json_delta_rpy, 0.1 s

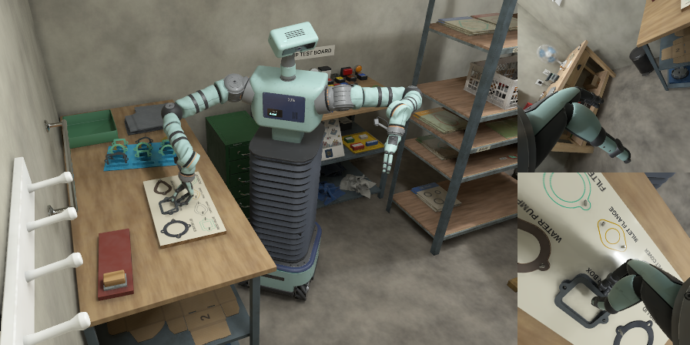R 549 -330 37, 45 -59 -67, -35 57 -74, 8, tips 11 27 104, 17 47 107, 3 47 104. L 322 459 223, 0 0 -100, -100 0 0, 81, tips 13 10 103, 18 -89 104, 3 -89 105. Base. Camera 1857 388 1126, -81 -23 -54, -28 96 1

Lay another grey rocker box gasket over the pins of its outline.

{"right": {"position": {"x": -1.2, "y": 1.7, "z": 0.9}, "grip": 0.13, "thumb": {"thumb_x": 1.1, "thumb_y": 0.4, "thumb_z": -0.2}, "index": {"index_x": -0.3, "index_y": 2.2, "index_z": -1.0}}}
